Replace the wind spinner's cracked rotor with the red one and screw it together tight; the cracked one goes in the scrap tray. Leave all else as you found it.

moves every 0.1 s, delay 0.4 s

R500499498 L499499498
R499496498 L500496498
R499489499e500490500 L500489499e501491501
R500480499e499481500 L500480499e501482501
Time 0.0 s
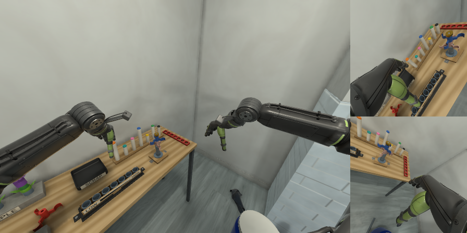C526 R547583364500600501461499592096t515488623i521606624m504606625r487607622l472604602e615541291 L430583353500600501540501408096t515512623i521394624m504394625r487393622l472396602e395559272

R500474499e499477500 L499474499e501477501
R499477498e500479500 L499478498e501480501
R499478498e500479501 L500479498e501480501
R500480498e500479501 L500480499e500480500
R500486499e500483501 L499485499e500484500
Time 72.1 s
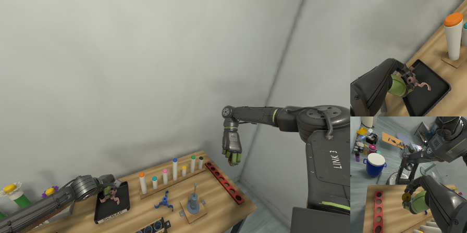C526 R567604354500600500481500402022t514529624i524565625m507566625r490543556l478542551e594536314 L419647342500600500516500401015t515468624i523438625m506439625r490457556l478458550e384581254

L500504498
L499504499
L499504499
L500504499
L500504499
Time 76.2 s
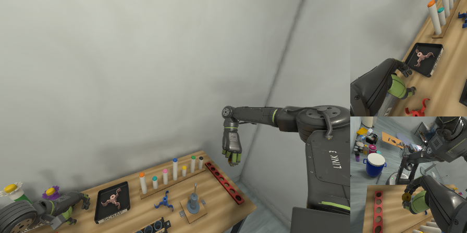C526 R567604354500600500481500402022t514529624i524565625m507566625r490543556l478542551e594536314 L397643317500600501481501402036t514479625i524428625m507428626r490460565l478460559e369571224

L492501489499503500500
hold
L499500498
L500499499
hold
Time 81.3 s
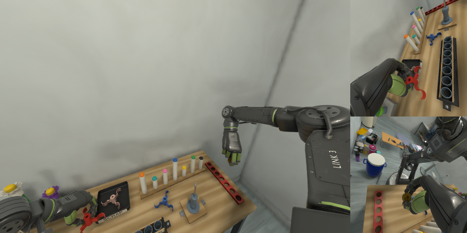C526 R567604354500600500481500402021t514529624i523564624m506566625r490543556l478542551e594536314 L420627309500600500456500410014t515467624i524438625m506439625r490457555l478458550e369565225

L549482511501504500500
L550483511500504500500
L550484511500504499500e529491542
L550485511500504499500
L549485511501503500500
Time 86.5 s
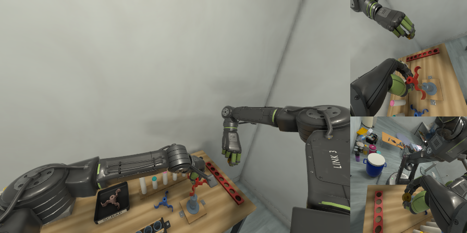C526 R567605354500600500481500402021t513529624i524564624m506566625r490543556l478542551e593536314 L521611334501600503435503424014t515468624i524439625m506439625r490457555l478458550e431560288

L500529498e504533496
L500525498e504526496
L500519498e503517497
L499512499
L499508499t502485496i499508498m499508497
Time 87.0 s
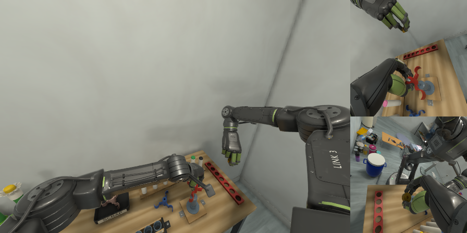C526 R567604354500600500481500402021t515528624i524564624m506566625r490543556l478542551e593536314 L521623333501600503435503424014t515468624i524439625m506439625r490457555l478458550e432570288

Lt501495499i499503499m500503499
L500500498t500501500i500499500m500499500
Lt500503500i500497500m500497500
Li500497500m500497500
hold
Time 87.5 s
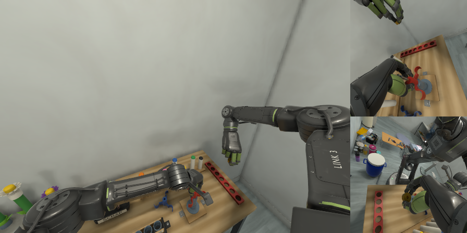C526 R567604354500600500481500402021t515528624i524564624m506566625r490543556l478542551e593536313 L521631334501600503435503424014t514468624i524439625m506439625r490457555l478458550e432578286

hold
Lm500499500r500501502l500501501
Lm500499500r500502506l500502505
Rt501520493m500490496 Lr500502504l500501504
Lr500501507l501501506
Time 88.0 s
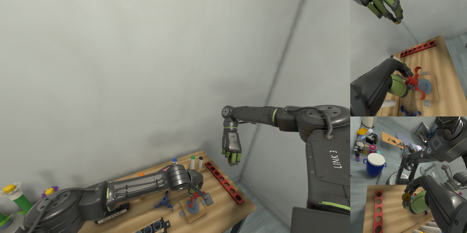C526 R567604354500600500481500402021t515528624i524564624m506566625r490543556l478542551e593536314 L521631333501600503435503424021t514471624i524435625m506436626r490457555l478458550e433579286

L499498499t501506500i500494500m500494500r500501505
L499493499t501508500i500493500m500493500r500501505l501501504
L499487498r500500502l500500502
L499480498t500503500r500500501
L499474499
L500467499
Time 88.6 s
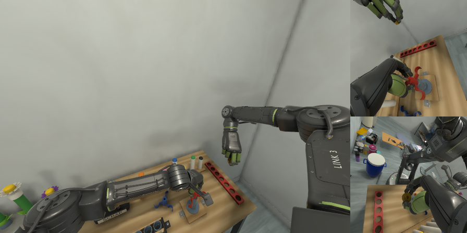C526 R567604354500600500481500402021t514528624i524564624m506566625r490543556l478542551e593536314 L521631333501600503435503424024t515472624i524434625m506434626r490459564l479461557e433578286

L498464499
L489465500e491478501
L478472502500501500500e483476499
L466491504499502500500e473489494
L458511505499502500500e469506490
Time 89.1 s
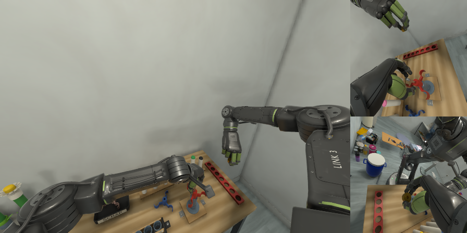C526 R567604354500600500481500402021t514528624i524564624m506566625r490543556l478542551e593536314 L521620333501600503435503424036t515479624i524428625m506428626r490460566l478461559e432573287

L456525506499502500500e468515487
L460531505499503500500
L465535504499503500500
L469537504499502500500
L474539503499502500500
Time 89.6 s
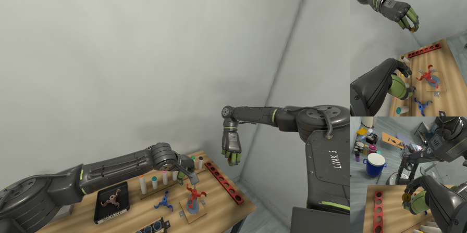C526 R567604354500600500481500402021t514528624i524564624m506566625r490543556l478542551e593536314 L507612336501600502433502426036t515479624i524428625m506428626r490460566l478461559e420567285

Rt503520494i498491498 L480537502500502500500
L486533501
L492527500500501501500
L496519499e504507500
L499510499e503503501
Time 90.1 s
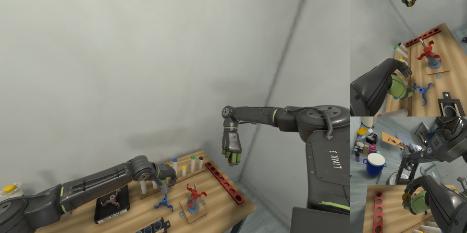C526 R567604354500600500481500402021t514528624i524564624m506566625r490543556l478542551e594536314 L490631339501600500430501429036t515479624i524428625m506428626r490460566l478461559e409577278

L499504499e501501500
hold
hold
hold
L500504498
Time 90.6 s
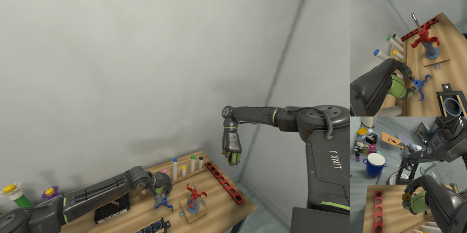C526 R567604354500600500481500402022t514528624i523564625m506566625r490543556l478542551e594536313 L485644339500600500429500430036t515479624i524428625m506428626r490460566l478461559e409583276

L500509498
L500514499500501500500
L500516499t500494500i500504500m500505500
L500516498
L500514498i500504500
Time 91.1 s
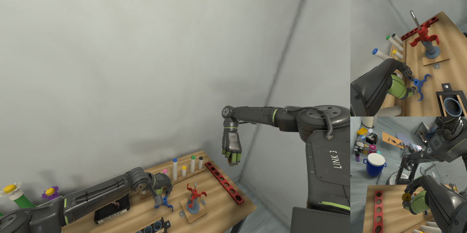C526 R567604354500600500481500402022t514528624i523564625m506566625r490543556l478542551e594536314 L485646339500600500429500430036t515479624i524428625m506428626r490460566l478461559e409584276

L500510498t500495499m500503499
L499506498t500501500i500499500m500501500
L499502499t500501500i500501500
Lm500499500
hold
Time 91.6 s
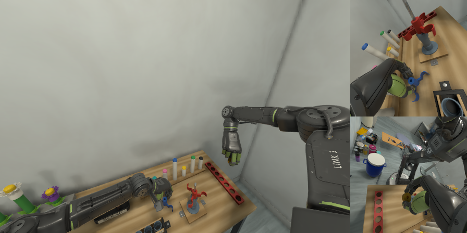C526 R567604354500600500481500402022t514528624i523564625m506566625r490543556l478542551e593536314 L485655339500600500428500430026t515473624i524432625m506433626r490460566l478461559e411589275

Lt500496500i500504500m500505500
Li500504500m500505500
Lt500496500i500504500m500505500
Lt500496500i500505500m500505500
Lt500501500i500505500m500501500
Lt500499500i499500500m500501499
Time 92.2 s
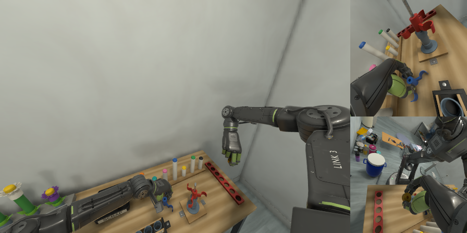C526 R567604354500600500481500402022t514528624i523564625m506566625r490543556l478542551e593536314 L485656339500600500428500430024t515473624i524434625m506434625r490460566l478461559e412590275

Lt501490498i499502499m500504498r500500499l501500499
Lt502482495i499505498m500508497r500500497l501500497
Lt501484495i499507498m500507497
Lt501485495i499509497m499509497r500500497l501500497
Lt501485495r500500497l500500498
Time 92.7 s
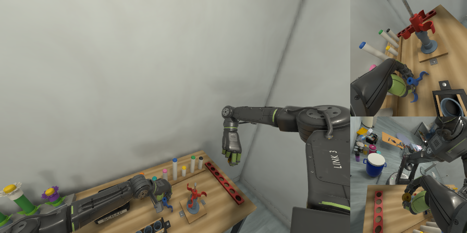C526 R567604354500600500481500402022t514528624i523564625m506566625r490543556l478542551e593536314 L485656339500600500428500430018t515472625i524439626m506439626r490460566l478461559e412590275

Li498509497l500500498
Lt501484495r500500497l500500498
L500498499i498509497m500508496l500499498
L500493499t501483494r500499497l500499498
L500485499i498510497l500499498
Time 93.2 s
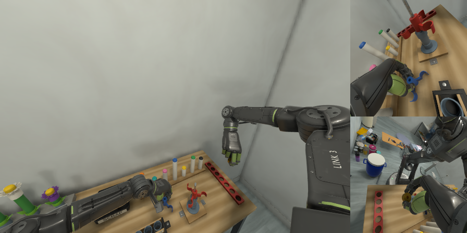C526 R567604354500600500481500402022t514528624i523564625m506566625r490543556l478542551e593536314 L485656339500600500428500430014t515468624i525439625m506440625r490460562l479461556e412590275

L499474498t502482494
Rt501520494 L500465498500499500500m500509496r499499498l500499499e495481505
L503454498t502482494l500499499e496476507
L505448498500498500500e496472507
L508446497500498500500t502481493i498511496r500498499
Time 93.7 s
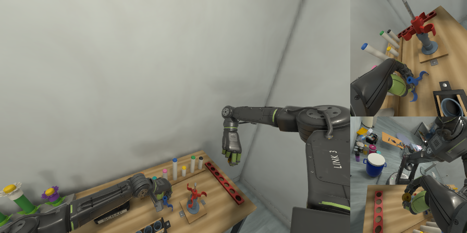C526 R567604354500600500481500402022t514528624i523564625m506566625r490543556l478542551e593536314 L485653339500600500428500430013t515468624i524439625m505440625r490459558l479460552e411588275

L512445497500498500500t502480493
L518448495500498500500m500510496
L524450494500498500500
L532456494500498500500e523472514
L538463492500498500500
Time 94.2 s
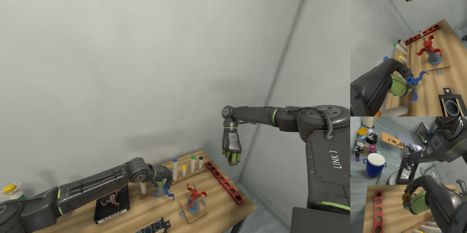C526 R567604354500600500481500402022t513528624i523564625m506566625r490543556l478542551e594536314 L488629339500600501430500428013t515468624i524439625m505440625r490458556l478458551e408575278

L542474491500498500500e533476513
L543484492500498500500e537478512
L536496493e533485509
L528505494500499500500
L517507496
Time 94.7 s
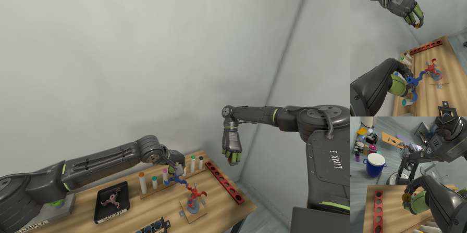C526 R567604354500600500481500402022t513528624i523564625m506566625r490543556l478542551e594536313 L502605336500600500433500426013t515468624i524439625m506440625r490457556l478458551e417561284

L508507497
L502504497
L500501498
Rt503520494
hold
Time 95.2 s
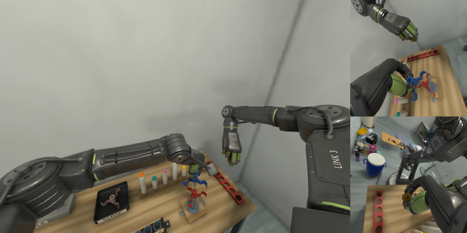C526 R567604354500600500481500402022t513528624i523564625m506566625r490543556l478542551e593536313 L520603334500600500435500424013t515468624i524439625m506440625r490457556l478458551e431555288

hold
L499501499501500499500
L498503499503500498500
L498505499
L499504498502500499500
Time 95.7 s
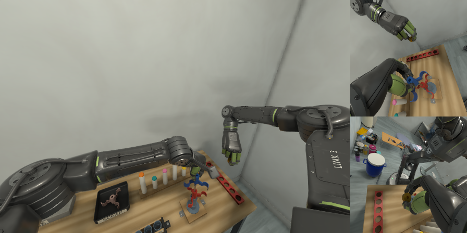C526 R567604354500600500481500402022t513528624i523564625m506566625r490543556l478542551e593536313 L521605333500600500435500424013t515468624i524439625m506440625r490457556l478458551e432556289

L500504498
L500504498
L500503499
L499503499
L499504499
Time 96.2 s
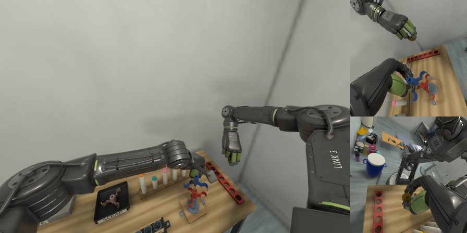C526 R567604354500600500481500402022t514528624i523564625m506566625r490543556l478542551e593536313 L521607334502600503435504424013t515468624i524439625m506440625r490457556l478458551e431558288

hold
hold
L500499498
hold
hold
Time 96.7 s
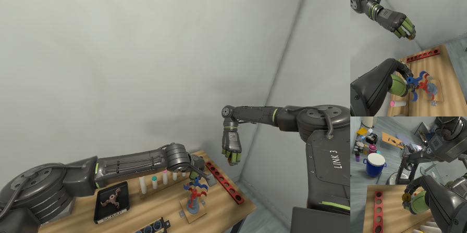C526 R567604354500600500481500402022t514528624i523564625m506566625r490543556l478542551e593536313 L521610334502600504435504424013t515468624i524439625m506440625r490457556l478458551e431560288

L499502498
L499506498
L499512499t501480493i498512496
L499517499e502521499
Rt503520494i498490496 L500518498e504525499
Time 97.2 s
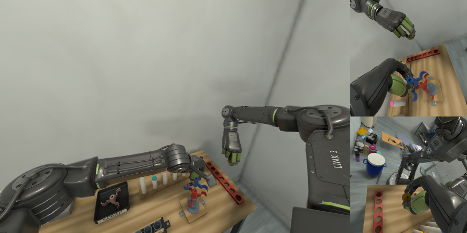C526 R567604354500600500481500402022t514528624i523564625m506566625r490543556l478542551e593536313 L521610334502600504435504424013t515468624i524439625m506440625r490457556l478458551e431560288

L499516499
L499512499
L499507499t502482494i497510496m500509496
Lt501492498i499505499m500504499
Lt500501500i500499500m500499500
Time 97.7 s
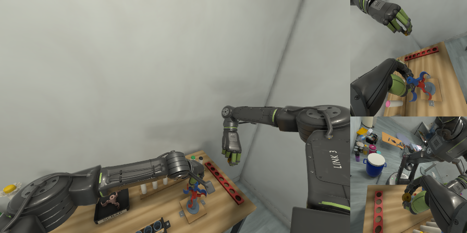C526 R567604354500600500481500402022t514528624i523564625m506566625r490543556l478542551e593536314 L521618334502600503435504424013t514468624i524440625m506440625r490457556l478458551e431568288

Lt500502500i501498500m500497500
Lt500503500i500496500m500496500
hold
hold
L500499498m500498500r500501502l500501501
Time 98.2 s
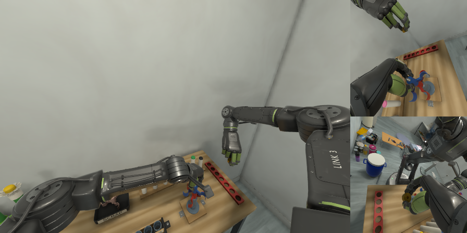C526 R567604354500600500481500402022t514528624i523564624m506566625r490543556l478542551e593536314 L520622334502600504435504424015t514469624i524439626m506440626r490457556l478458551e431570288

Lt501500500m500499499r500502506l501502505
Li499500500r500502504l500501504
Lm501500500r500503504l500501503
Lr500501505l501502503
hold
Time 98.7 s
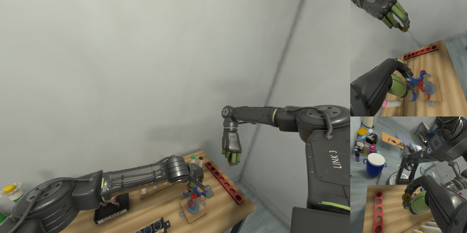C526 R567604354500600500481500402022t514528624i523564624m506566625r490543556l478542551e593536314 L520622334502600504435504424022t514472624i524435626m506435626r490458557l478459552e431570288

Lt500502500i500498500m500498500r500499503l501501502
R496499497500498500500 L499495498t500507500i500493500m500493500r500500502l500500501
R492499495500496500500 L499489498r500500501l500499501
R487499493500492500500 L499482499
R484500491500489500500 L498476499l500499501
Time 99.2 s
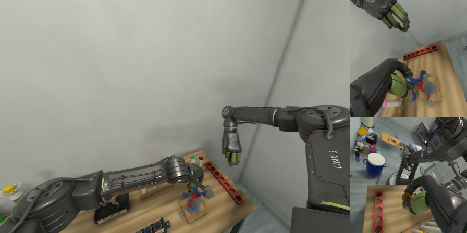C526 R567604354500600500481500402022t514528624i523564624m506566625r490543556l478542551e593536314 L521622334502600504435504424022t515472624i524435626m507435626r490460565l479462558e431570288

R481500490500486500500 L489474494500497500500
R478500489500484500500 L476474487500494500500
R477500488500483500500 L464479482499492501500e468484492
R478501488500482500500 L457484480499490501500
R479501489500482501500i499491497 L455489478499489500500
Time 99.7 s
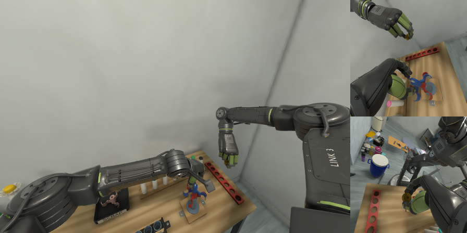C526 R561605351500600500494500400022t514528624i523564624m506566625r490543556l478542551e591535315 L520614333502600504435504424036t515478624i524428626m507428626r490460566l479461559e431567288

R480500490499482501500 L455492477499488500500
R482500490499483500500 L455494478498488501500
R481500490500482500500 L454495478498488501500e466494479
R481501490500482500500 L456497478499489500500e467496478
R481500490500483500500 L459499479499490500500e470499477
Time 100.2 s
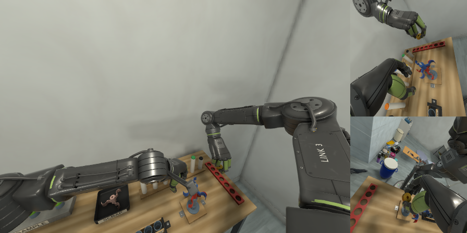C526 R550606346500600500527500404022t514528624i523564624m506566625r490543556l478542551e585532318 L500605324502600503449504414036t515479624i524428626m507428626r490460566l478461559e414561283

R481500490500483500500 L465501483499492501500e475500479
R480501490500482500500 L472503486499494501500e481500483
R480501490500482500500 L481505490499496500500
R479501490500482501500 L489506493499498500500
R479501490500483501500 L495504496
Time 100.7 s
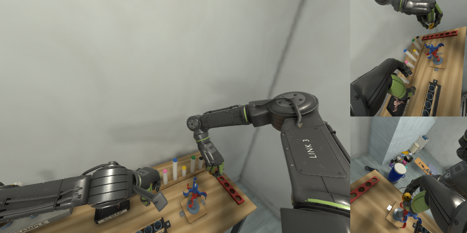C526 R540607342500600500557500418022t514528624i523564624m506566625r490543556l478542551e577530321 L477604313501600501468502405036t515479624i524428626m507428626r490460566l478461559e395559271

R480500490500485500500
R482500490500487500500
R484500491500489500500
R488500493500492500500 L500499499
R491500495500494500500e494505503
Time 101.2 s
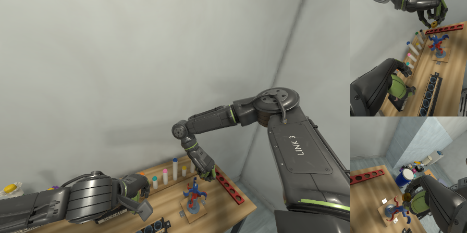C526 R529608337500600500580500441022t514528624i523564624m506566625r490543556l478542551e567527324 L470606310500600500473500404036t515479624i524428626m507428626r490460566l478461559e389560265

R495499497
L500499499500499500500
hold
hold
hold
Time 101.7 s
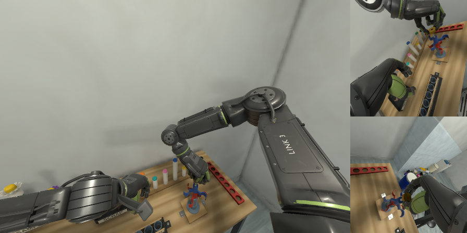C526 R522608334500600500589500455022t514528624i523564624m506566625r490543556l478542551e560527325 L470606310500600500472500404036t515479624i524428626m507428626r490460566l478461559e389560265

hold
R501500499
hold
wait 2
R500499498
R500501498
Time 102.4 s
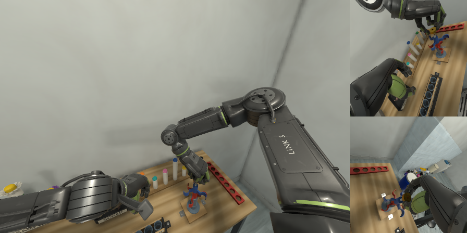C526 R522609334500600500589500455022t514528624i523564624m506566625r490543556l478542551e560528326 L470606310500600500473500404036t515479624i524428626m507428626r490460566l478461559e389560265

R500504498
R499505499
R499504499499500501500
R500504499
R500504498500500500500
R500504498
R500504499
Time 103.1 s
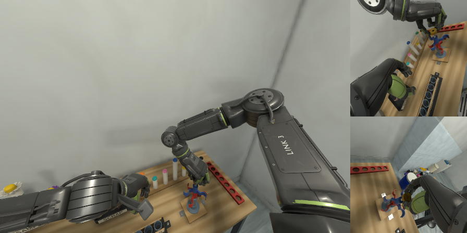C526 R522610334500600500589500455022t514528624i523564624m506566625r490543556l478542551e560529326 L470606310500600500473500404036t515479624i524428626m507428626r490460566l478461559e389560265

R500504499
R500504499
R500504499e500506503
R500503499e499507503
R499502498t501520494i499491498
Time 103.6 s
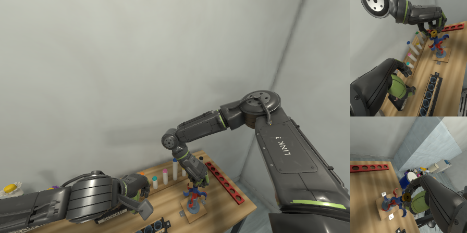C526 R522613334500600500589500455022t514528624i523564624m506566625r490543556l478542551e559530327 L470606310500600500473500404036t515479624i524428626m507428626r490460566l478461559e389560265

R500499499 L500499499
R500498499
hold
hold
hold
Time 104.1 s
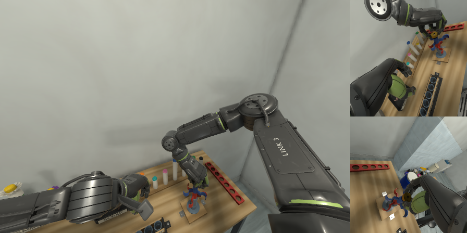C526 R522615334500600500589500454021t514528624i523564624m506566625r490543556l478542551e559532328 L470606310500600500473500404036t515479624i524428626m507428626r490460566l478461559e389560265

hold
R500499498500510500500
R500499498500523500500
R500500498500536500500
R500500498501546500500
R500499498501550499500
R500500498500551500500
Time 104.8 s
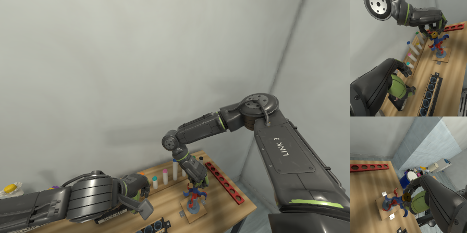C526 R522615334500600500587500450021t513528624i524564625m506566625r490543556l478542551e560532327 L470606310500600500473500404036t515479624i524428626m507428626r490460566l478461559e389560265

R499500497500552500500
R499500497500552500500
R499500498500551500500
R499500498501551500500t504520494i498491497
R499500497501552500500
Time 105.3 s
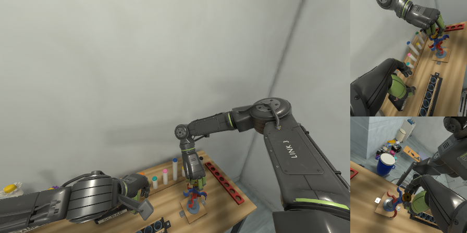C526 R522615334500600500523500403021t513528624i524564625m506566625r490543556l478542551e570535326 L470606310500600500473500404036t515479624i524428626m507428626r490460566l478461559e389560265

R499500498501552500500
R499500498500552500500e535499472
R499500498500550500500t502516496i499493498m500492497
R499500498501541500500t501505499i500498499m500497499
R499499498501527500500t500499500i500501500m500501500
